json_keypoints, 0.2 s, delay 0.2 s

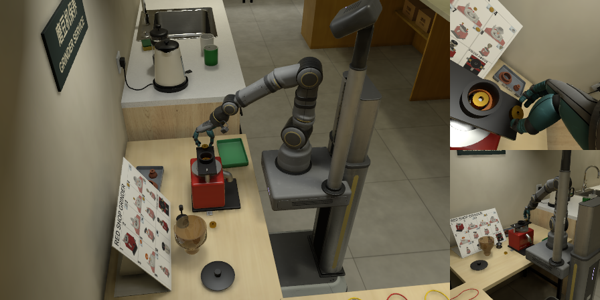R 416 -63 231, 0 1 -100, 96 -27 0, 33, tips 12 16 105, 20 62 105, 5 62 105. Base. Camera 433 1270 1252, -6 -78 -62, -100 8 -1
{"arm": {"points": [415.3, -63.7, 350.8, 390.1, -55.6, 230.8, 441.3, -70.1, 230.8], "thumb": [12.2, 16.4, 104.5], "index": [20.2, 61.9, 105.3], "middle": [4.8, 62.2, 105.3]}, "base": [0.0, 0.0, 0.000]}

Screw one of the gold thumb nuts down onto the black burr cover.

{"arm": {"points": [416.0, -64.4, 350.7, 391.1, -74.6, 230.8, 440.1, -53.0, 230.7], "thumb": [12.4, 16.0, 104.5], "middle": [4.8, 62.3, 105.2]}, "base": [0.1, -0.1, 0.000]}
